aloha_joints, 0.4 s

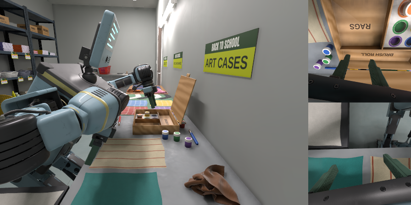R joints 141 66 -92 140 -53 107 -118, 264 -285 90, -43 -14 -89, -29 96 -1, 110. L joints 143 43 -83 122 95 -94 70, 470 160 152, 29 -3 -96, 15 99 1, 46. Torso joints 274. Base. Camera 501 -790 398, -3 97 -23, 100 3 2
[2.491, 0.759, -1.450, 2.124, 1.656, -1.646, 1.224, 0.42, 2.460, 1.145, -1.605, 2.444, -0.927, 1.871, -2.062, 1.00, 0.274, 0.000, 0.000, 0.000]

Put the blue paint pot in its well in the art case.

[2.454, 0.538, -1.491, 1.956, 1.582, -1.608, 1.272, 0.42, 2.459, 1.146, -1.606, 2.444, -0.929, 1.870, -2.063, 1.00, 0.274, 0.000, 0.000, 0.000]
